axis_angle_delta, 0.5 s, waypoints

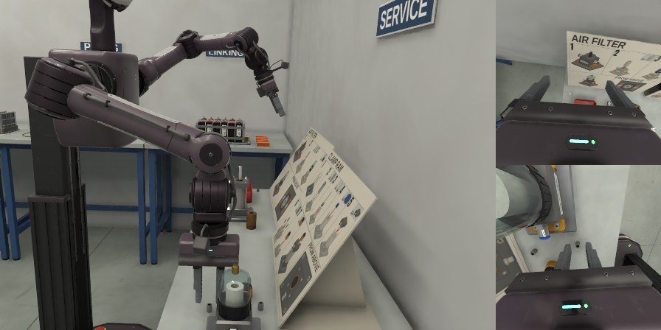R 426 -532 37, 0 0 -100, -100 -1 0, 28. L 610 251 324, 45 2 -89, 4 -100 0, 110. Base. Camera 485 -1217 462, 1 97 -23, 100 0 4

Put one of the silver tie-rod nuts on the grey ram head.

right position: 0.0 0.2 0.0; rotation: -0.76 0.30 0.58 0.1
left position: 0.0 -0.1 0.0
base: 0.0 0.0 0.0
